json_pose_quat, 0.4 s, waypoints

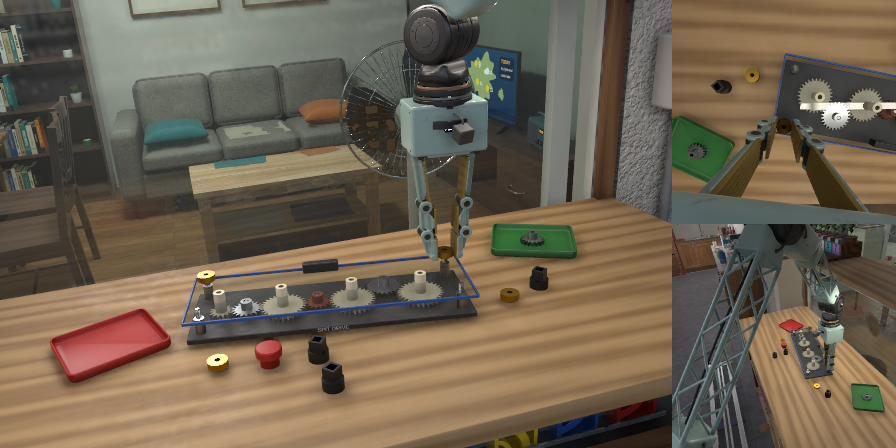R 665 391 73, 0 0 -100, 14 99 0, 28. Base. Camera -227 786 495, 91 -22 -36, -26 -96 -7
{"arm": {"position": [0.665, 0.391, 0.073], "rotation": [0.001, 0.072, 0.997, -0.001], "gripper": 0.028}, "base": [0.000, 0.000, 0.000]}

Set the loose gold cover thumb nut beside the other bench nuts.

{"arm": {"position": [0.664, 0.391, 0.076], "rotation": [0.001, -0.106, 0.994, -0.001], "gripper": 0.000}}
